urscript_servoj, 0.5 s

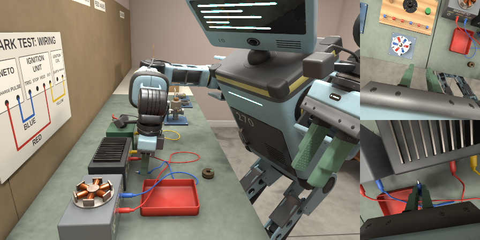R joints 128 8 -96 86 -91 87 -81, 527 16 54, 10 -5 -99, -35 -94 1, 10. L joints 157 85 -86 120 108 -105 20, 393 408 257, 28 -10 -96, -34 -94 0, 32. Torso joints 322. Base. Camera 691 591 436, -40 -85 -35, -91 42 4
servoj([2.2362, 0.1350, -1.6716, 1.4979, -1.5834, 1.5124, -1.4175]) # right
rq_move(231) # right
servoj([2.7405, 1.4838, -1.5038, 2.0984, 1.8774, -1.8244, 0.3418]) # left
rq_move(182) # left
set_torso([0.322])
set_base([0.000, 0.000, 0.0000])

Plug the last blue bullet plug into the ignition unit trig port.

servoj([2.2211, 0.1324, -1.6713, 1.4049, -1.5867, 1.5010, -1.5056]) # right
rq_move(255) # right
set_base([0.000, 0.000, -0.0001])
